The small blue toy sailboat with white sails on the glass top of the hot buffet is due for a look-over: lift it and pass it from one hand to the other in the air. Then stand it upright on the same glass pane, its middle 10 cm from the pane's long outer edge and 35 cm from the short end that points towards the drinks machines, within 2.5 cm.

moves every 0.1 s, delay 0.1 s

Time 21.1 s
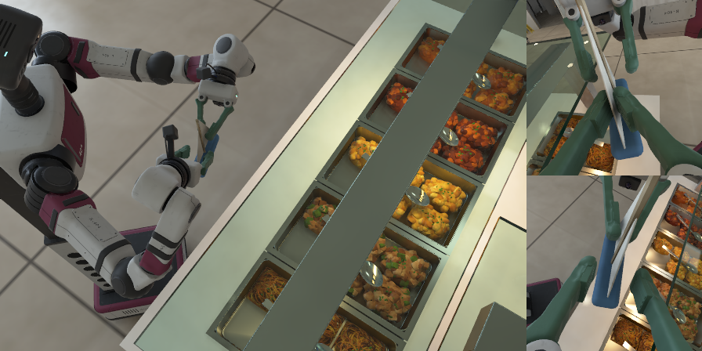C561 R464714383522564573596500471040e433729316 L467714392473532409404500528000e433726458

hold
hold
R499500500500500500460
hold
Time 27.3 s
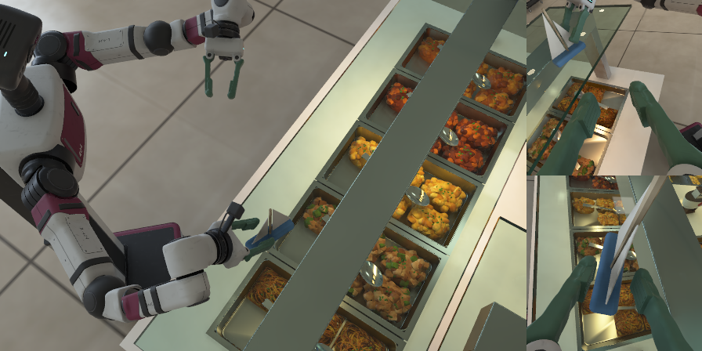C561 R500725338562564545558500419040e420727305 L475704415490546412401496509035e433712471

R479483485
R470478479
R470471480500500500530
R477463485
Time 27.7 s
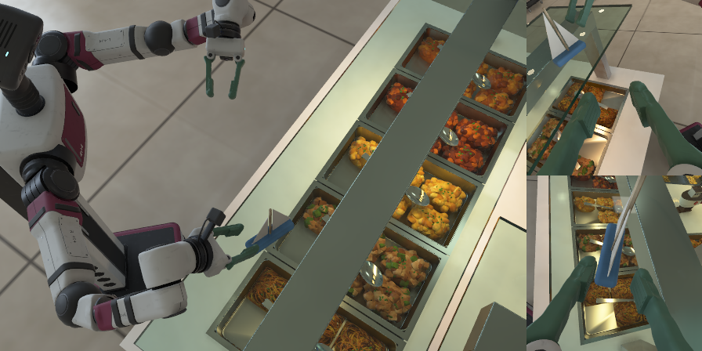C561 R488715330563564544558500418040e407716298 L475704415490546412401496509035e433712471

R485463490
R493471495
R498482499
hold
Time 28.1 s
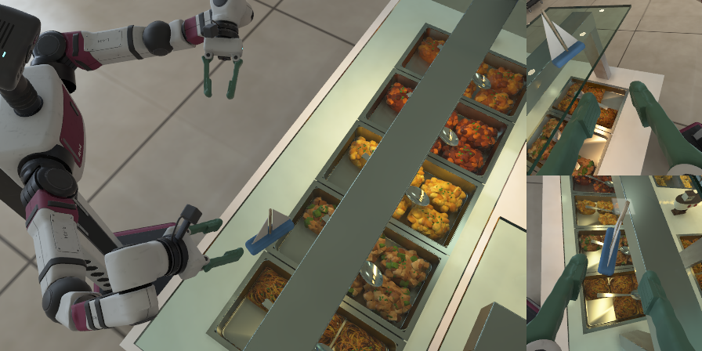C561 R483702327563564544558500419067e410711300 L475704415490546412400496509035e433712471

hold
hold
hold
R499499500
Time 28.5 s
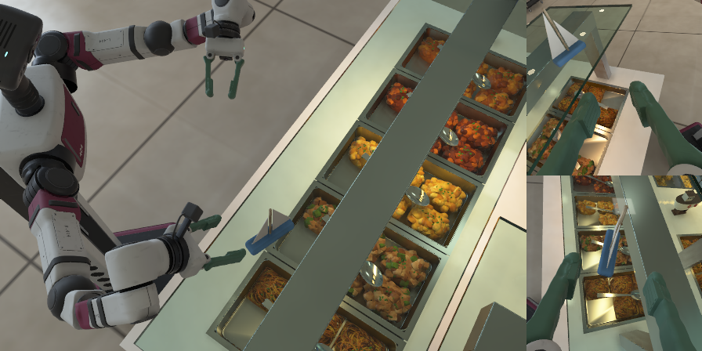C561 R483702327563564544558500419070e410711300 L475704415490546412400496509035e433712471

hold
hold
hold
hold
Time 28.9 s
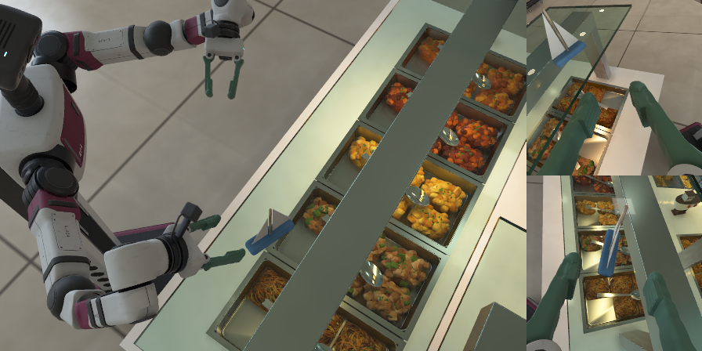C561 R484702327563564544558500419070e410711300 L476704415490546412401496509035e433712471

hold
hold
hold
hold
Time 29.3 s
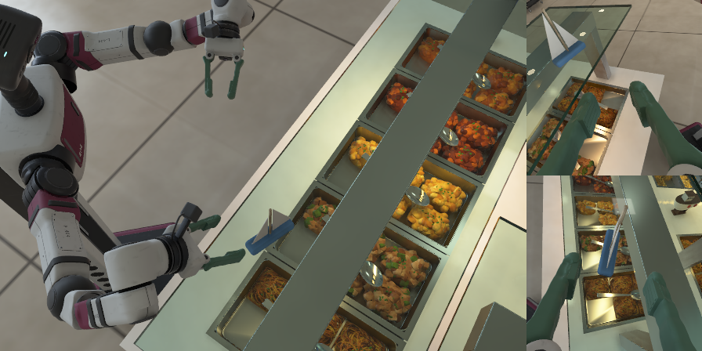C561 R483702327563564544558500419070e410711300 L475704415490546412401496509035e433712471

hold
hold
hold
hold
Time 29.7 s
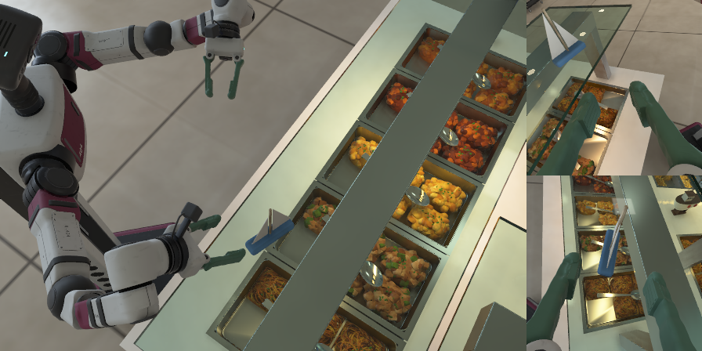C561 R484702327563564544558500419070e410711300 L475704415490546412401496509035e433712471

done
